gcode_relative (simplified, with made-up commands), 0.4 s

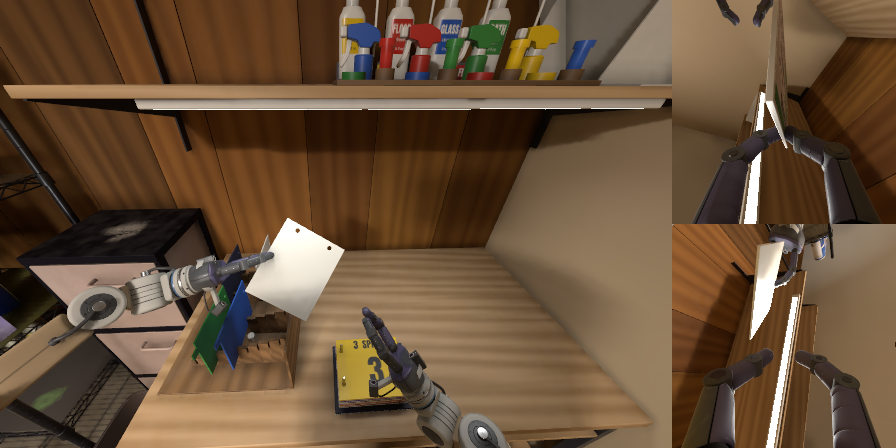R 371 -73 1115, 45 57 69, -88 13 46, 24, tips 0 -21 146, 0 20 147. L 476 132 1192, 24 -95 18, 83 11 -55, 0, tips 0 6 145, 0 -7 146. Base. Head -2 32. Camera 105 -1 1503, 85 -3 -53, -3 -100 0

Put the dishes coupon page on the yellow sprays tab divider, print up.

T1 G91 G1 X1.3 Y-0.8 Z0.9 A0.0 B0.0 C0.0 S23.9
T2 G91 G1 X-36.1 Y-48.0 Z0.0 A-10.2 B-4.8 C-9.9 S0.0
